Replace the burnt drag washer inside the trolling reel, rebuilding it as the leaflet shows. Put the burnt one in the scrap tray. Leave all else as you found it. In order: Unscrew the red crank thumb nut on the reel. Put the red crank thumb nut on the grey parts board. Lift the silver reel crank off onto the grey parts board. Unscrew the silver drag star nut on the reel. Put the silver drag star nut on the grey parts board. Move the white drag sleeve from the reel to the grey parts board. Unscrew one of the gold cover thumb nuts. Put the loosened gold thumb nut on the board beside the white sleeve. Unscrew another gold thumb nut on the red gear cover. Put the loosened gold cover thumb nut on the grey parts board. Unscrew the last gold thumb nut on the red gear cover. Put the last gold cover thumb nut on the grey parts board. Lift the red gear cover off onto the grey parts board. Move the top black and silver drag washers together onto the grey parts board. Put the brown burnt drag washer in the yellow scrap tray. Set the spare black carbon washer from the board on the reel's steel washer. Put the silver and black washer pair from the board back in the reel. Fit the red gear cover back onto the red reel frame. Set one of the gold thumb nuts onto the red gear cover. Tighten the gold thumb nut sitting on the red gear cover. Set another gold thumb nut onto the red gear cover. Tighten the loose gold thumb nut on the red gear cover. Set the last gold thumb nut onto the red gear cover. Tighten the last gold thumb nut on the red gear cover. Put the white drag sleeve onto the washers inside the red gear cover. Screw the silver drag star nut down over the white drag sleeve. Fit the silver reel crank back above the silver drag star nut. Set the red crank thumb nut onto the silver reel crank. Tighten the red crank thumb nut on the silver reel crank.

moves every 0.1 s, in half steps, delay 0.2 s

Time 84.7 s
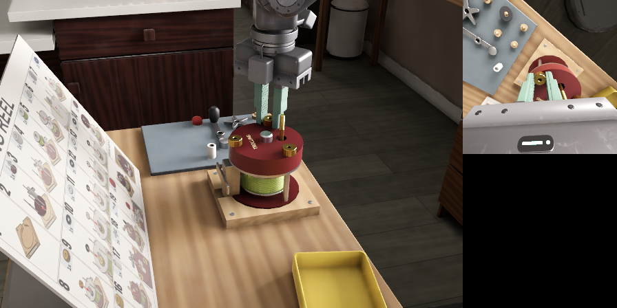C532 R516601436500600500593500464019e582478423

R501498501500378500500
R501498501500378500500
R501498501500378500500
R500498500500380500500
R500498500500380500500
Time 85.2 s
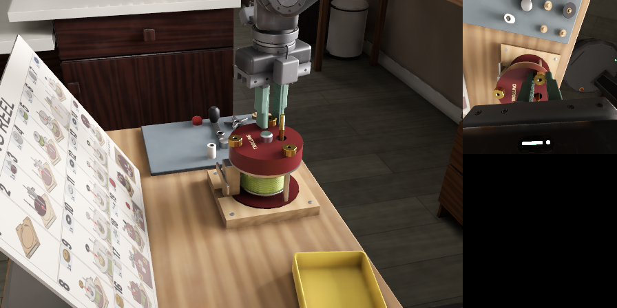C532 R516601436500600500573500568019e582477423

R500498500500378500500
R501498499500378500500
R501498499500378500500
R501498499500378500500
R501498499500378500500
